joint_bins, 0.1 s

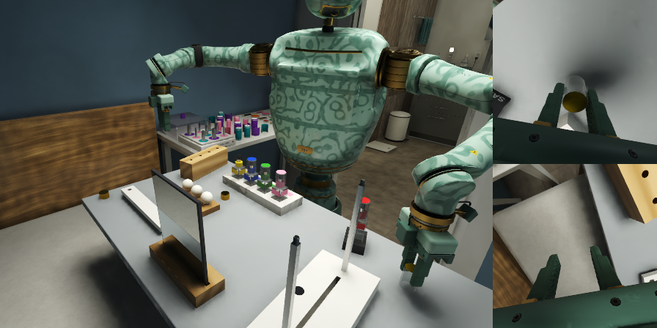R joints 83 89 -80 112 121 -104 77, 378 -467 957, -1 0 -100, 35 94 0, 42. L joints 89 60 -102 86 110 -82 -5, 502 402 846, 1 0 -100, 82 57 1, 30. Torso joints 312. Base. Camera 1063 380 1275, -75 -52 -41, -58 82 2

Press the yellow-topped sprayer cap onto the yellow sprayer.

128 128 128 128 128 128 128 98 136 132 129 137 134 117 135 1 128 128 128 128
